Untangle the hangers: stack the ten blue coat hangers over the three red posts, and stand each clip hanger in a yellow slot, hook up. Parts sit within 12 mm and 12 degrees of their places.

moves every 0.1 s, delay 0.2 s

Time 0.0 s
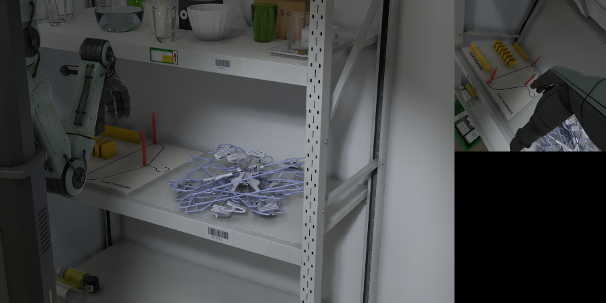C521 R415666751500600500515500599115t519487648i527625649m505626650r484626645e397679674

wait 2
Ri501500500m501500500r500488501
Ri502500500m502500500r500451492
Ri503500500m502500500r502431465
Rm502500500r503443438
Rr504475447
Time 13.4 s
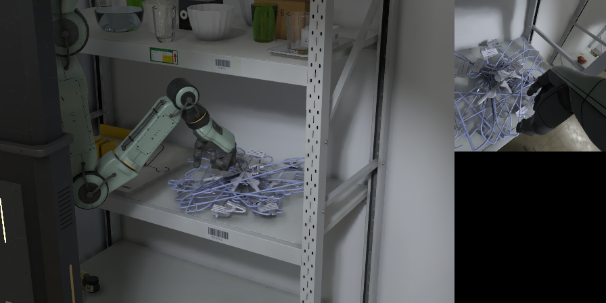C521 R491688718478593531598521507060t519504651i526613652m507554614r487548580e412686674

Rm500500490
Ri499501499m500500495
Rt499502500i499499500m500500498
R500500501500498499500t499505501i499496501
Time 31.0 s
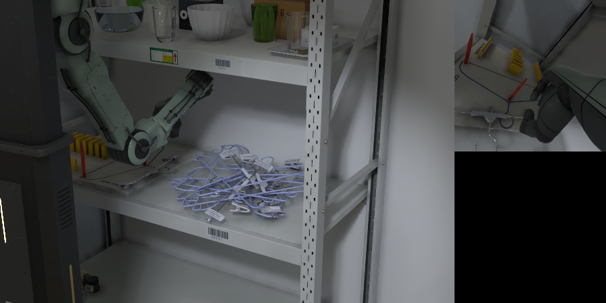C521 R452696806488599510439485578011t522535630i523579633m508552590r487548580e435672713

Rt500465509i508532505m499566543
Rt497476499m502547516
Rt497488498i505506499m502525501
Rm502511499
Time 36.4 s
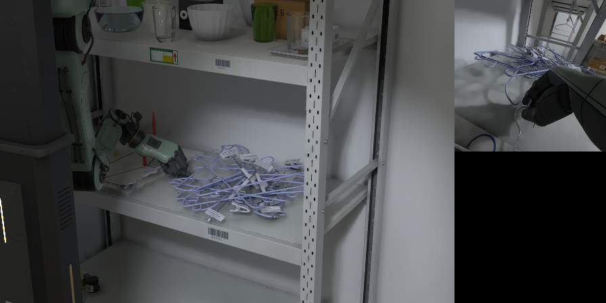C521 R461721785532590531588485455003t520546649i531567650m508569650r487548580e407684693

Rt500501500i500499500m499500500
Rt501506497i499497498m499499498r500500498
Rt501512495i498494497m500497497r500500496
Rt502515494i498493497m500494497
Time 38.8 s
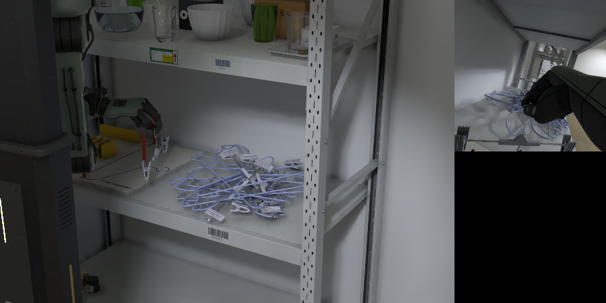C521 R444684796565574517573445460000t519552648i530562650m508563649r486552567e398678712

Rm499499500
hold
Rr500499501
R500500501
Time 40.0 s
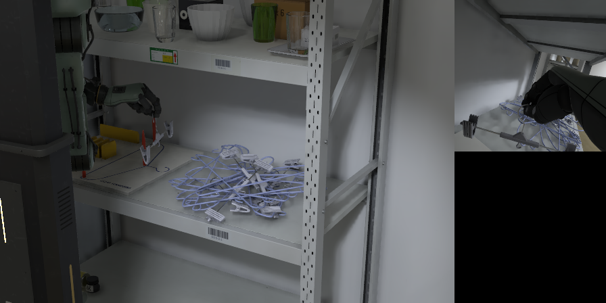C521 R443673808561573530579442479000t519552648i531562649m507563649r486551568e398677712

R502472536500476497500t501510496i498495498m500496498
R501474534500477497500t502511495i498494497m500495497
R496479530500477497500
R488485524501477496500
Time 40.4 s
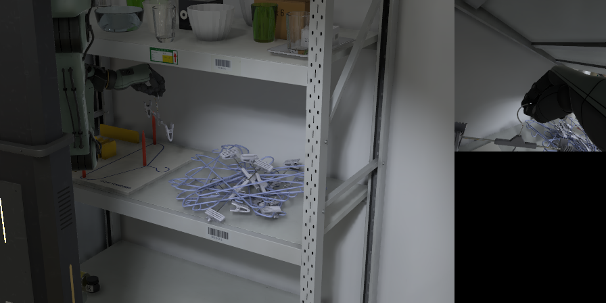C521 R444661825550572549579439509000t519553647i530561649m508563649r486552567e401677714

R480493517501477495500t501511496
R475499512501477495500
R472502510502477495500
R472503510502477495500
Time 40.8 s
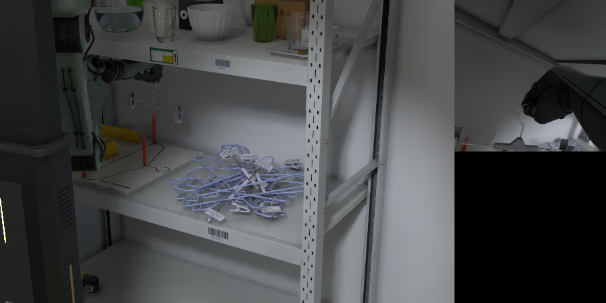C521 R437656836535569563567435535000t520553647i530561649m508563648r486552567e403679709

R472503509502477495500
R472503509502478495500
R473503509501479495500
R475502509501480496500
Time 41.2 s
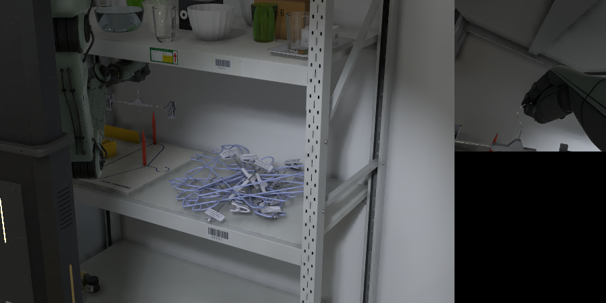C521 R424657841517566573546429553000t519553647i530561649m508563648r486552567e405681704

R477502509501481496500
R478502508501482496500
R479502508501482497500i499495498
R480502508501483497500
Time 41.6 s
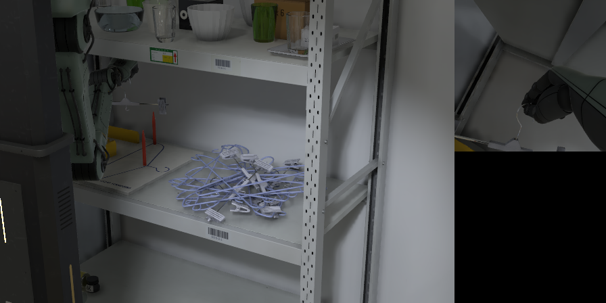C521 R412658845500565576524426563000t519553647i530561649m508563648r486552567e406681704

R479502508501483497500
R479502509501483497500
R478502510500482496500
R476502510500481496500
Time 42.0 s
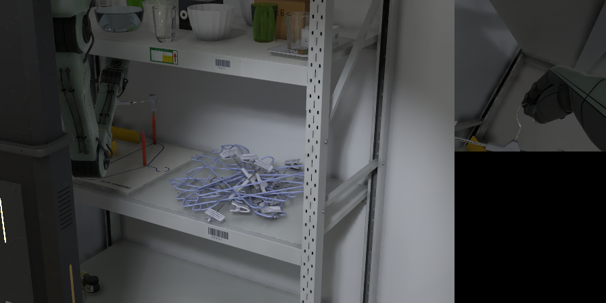C521 R402659849485564575503424565000t519553647i530561649m508563648r486552567e408679709

R475503510500479495500
R475504510500478495500
R478507508498479494500
R483513504495480492500
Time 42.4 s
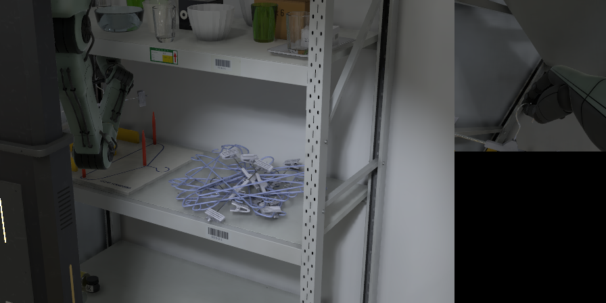C521 R391660853469566568478425562000t519553647i530561649m508563648r486552567e411674719

R487518502492480491500
R489521500491481490500
R490522499491481489500
R490523500490480489500
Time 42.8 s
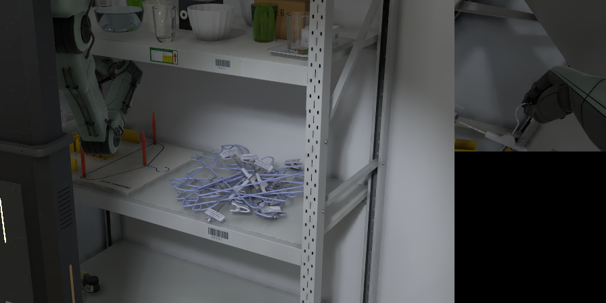C521 R383667855460576552451435558000t519553647i530562649m508563648r486552567e414667731

R490522500490480489500
R490522500490482489500
R491519500491484490500
R492516499493486491500
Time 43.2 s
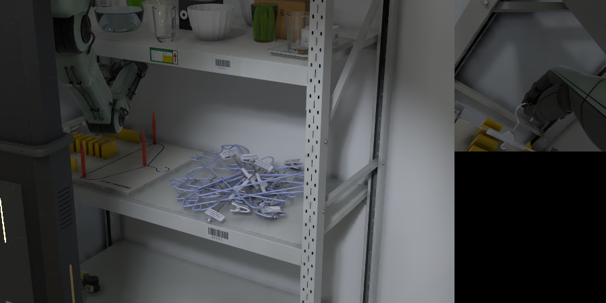C521 R379678854462588528426452547000t519553647i530562649m508563648r486552567e415654745

R495510499495491494500
R497504499498496497500
R499501500499498499500t502510496
R500500500t501506498i499497499m500498499
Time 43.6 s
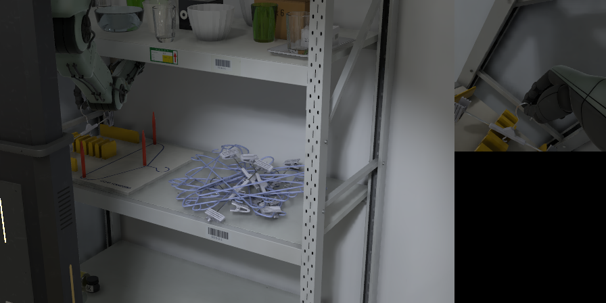C521 R376685853468594513414465537000t519553647i530562649m508563648r486552567e414645753

Rt501503500i500498500m500499500
hold
Rt501503499
R500498500t501504498m500497499r500499501
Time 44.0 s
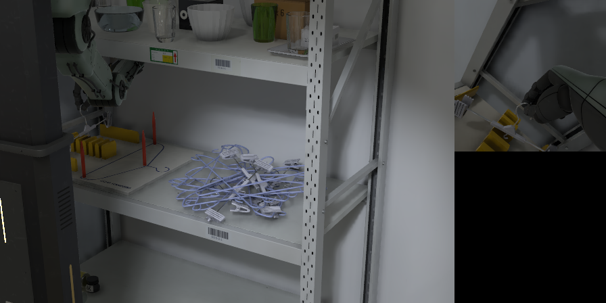C521 R376685853468594512413466536000t519552648i531563650m508563649r486552567e414644754

R499496501501500501500
R493491503503500505500i499496499
R486486506504500509500
R486488505503500508500
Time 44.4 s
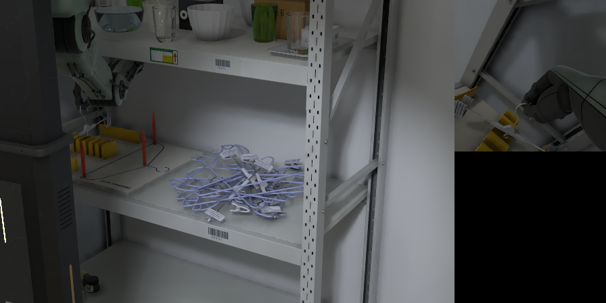C521 R375684853467593514414464535000t519552648i531562650m508563649r486551568e414644754

R491494503
R496498501
R499499500500500501500
R500499500
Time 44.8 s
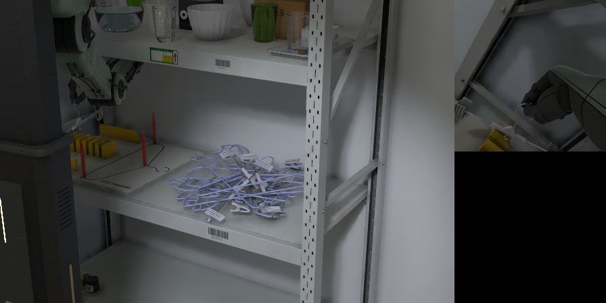C521 R370680855459590517417455534000t519552648i531562650m508563649r486551568e413643754

hold
hold
hold
Re500503500
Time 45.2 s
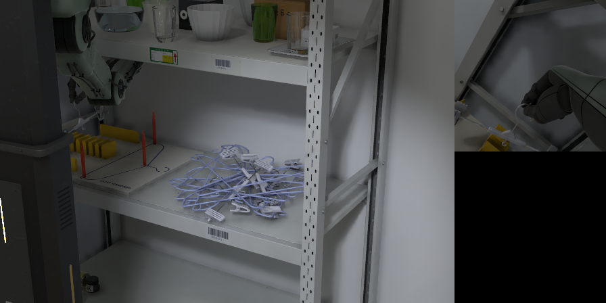C521 R370679855458589517418455534000t519552648i531561650m508563649r486551568e413643755

Re500507500
R500499500e500510500
Re500511501
Re500513501
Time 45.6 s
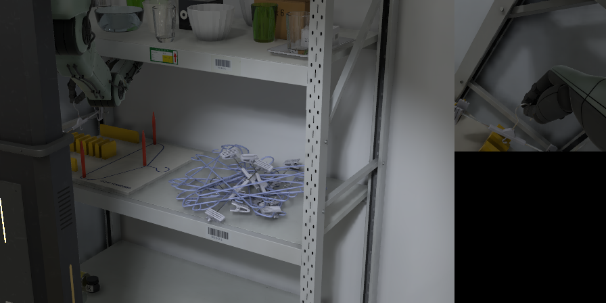C521 R370679855458589517418455534000t519552648i531561650m508563649r486551568e413646755

Re500515501
Re500515502
Re501515502
Re501515503
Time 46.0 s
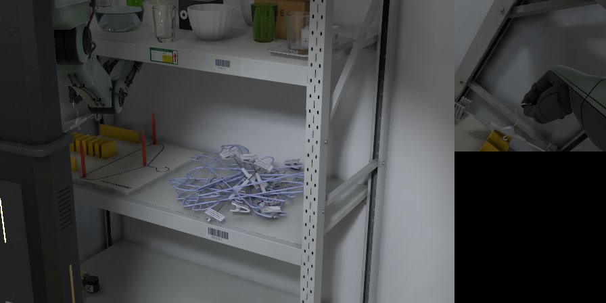C521 R370679855458589517418455534000t519552648i531561650m508563649r486551568e413652755

Re501516503
Re501516503
Re501515503
Re501514504
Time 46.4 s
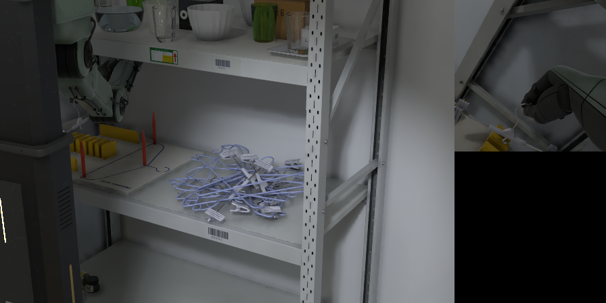C521 R370679855458589517417455534000t519552648i531561650m508563649r486551568e413659756

Re501514504
Re501512503
Re501509503
Re501507502
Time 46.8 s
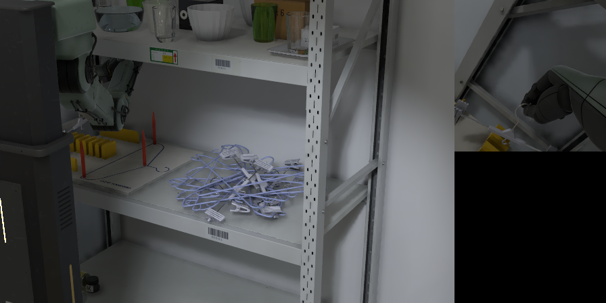C521 R370679855458589517418455534000t519552648i531561650m508563649r486551568e413666758

Re500506502
R500501500
hold
hold
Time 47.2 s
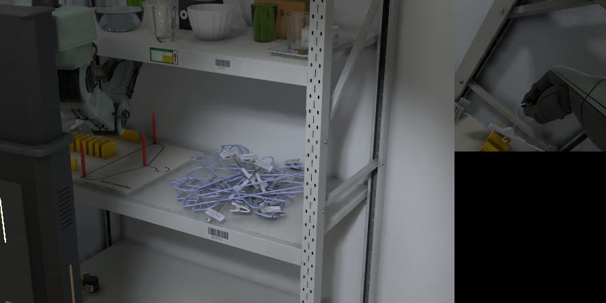C521 R370679855458589517418455534000t519552648i531561650m508563649r486551568e413668759

hold
R500499500501500501500
R498499502502500502500
R495502506504500506500
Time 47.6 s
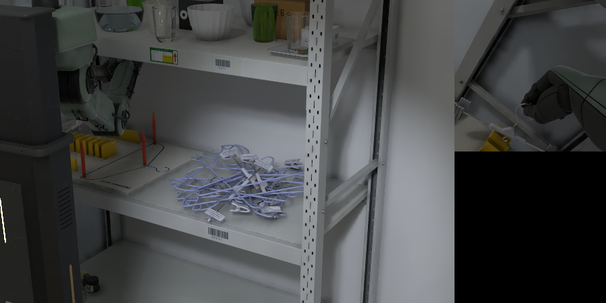C521 R369679855458589517418455534000t519552648i531561650m508563649r486551568e413668758

R491505508505499510500
R489510509505500511500t501506498
R489514510504501511500t501505499
R492512506502500508500t501506498
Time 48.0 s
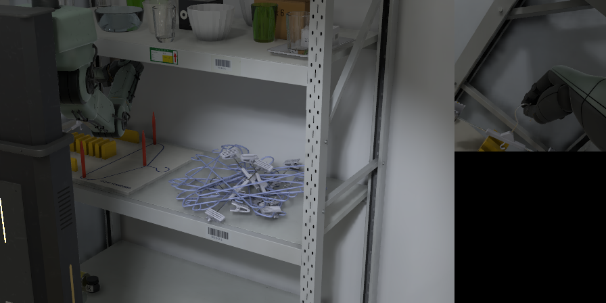C521 R366680858448583522423444530000t519552648i531561650m508563649r486551568e413669758

R496507503501500504500t501505499
hold
hold
hold
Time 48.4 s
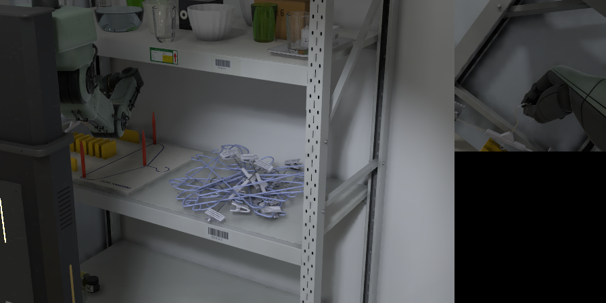C521 R363685861441577524429436529000t519552648i531562650m508563649r486551568e413669758

R500501499500502500500
R500501499500505500500
R499500498500508500500
R499499498500511500500t501506498
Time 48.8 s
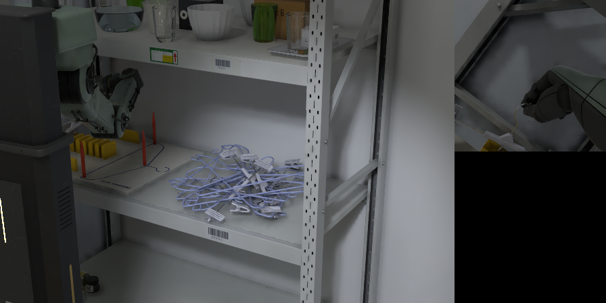C521 R363685861441577526430436531000t519552648i531562650m508563649r486551568e413672756

R499501498500512500500
R499503498501511500500
R499508499501507501500t501508497i499496498m499497498r500501499
R500513500t501506498m500497499
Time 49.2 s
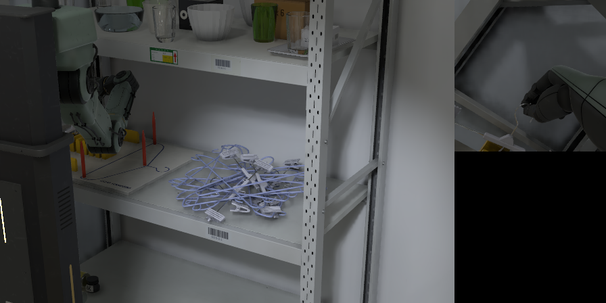C521 R363685860446577535435436542000t519552648i531562650m508563649r486551568e410683748

R500515500t501505498m500498499
R500515500i499497499
R500516500r500499501
R500515500
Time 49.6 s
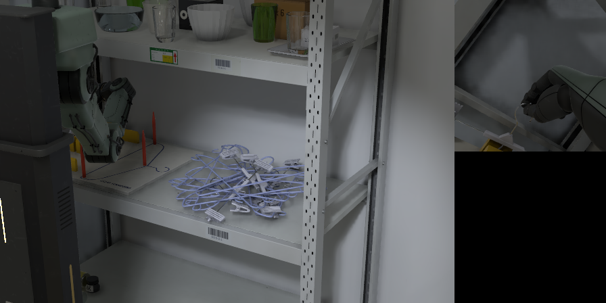C521 R363691860447576537438435544000t519552648i531562650m508563649r486552567e410685746

R500511500
R500506499
hold
R501501500t501507498i499496498m500497499
